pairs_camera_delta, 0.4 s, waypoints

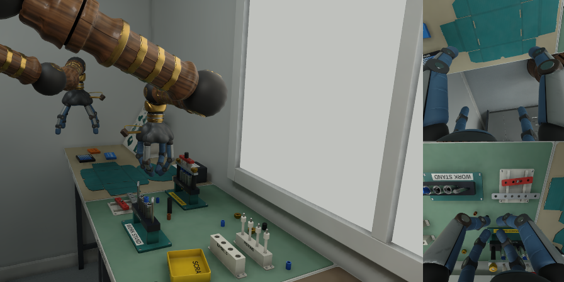R -207 107 1204, -5 98 19, 30 -17 94, 26, tips 0 -23 178, 23 0 178, 0 23 179, -23 0 179. L -621 -62 1549, -4 98 20, 88 13 -46, 195, tips 0 110 179, 110 0 179, 0 -110 179, -110 0 179. Camera 520, 4 -98 -20

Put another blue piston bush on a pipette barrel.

R: position x=-6 y=+70 z=+102 rotation rx=+0.8 ry=+0.1 rz=-0.2 thumb thumb_x=+0 thumb_y=+0 thumb_z=+0 index index_x=+0 index_y=+0 index_z=+0 middle middle_x=+0 middle_y=+0 middle_z=+0 ring ring_x=+0 ring_y=+0 ring_z=+0 | L: position x=-1 y=+1 z=+1 rotation rx=-0.1 ry=+0.0 rz=+0.0
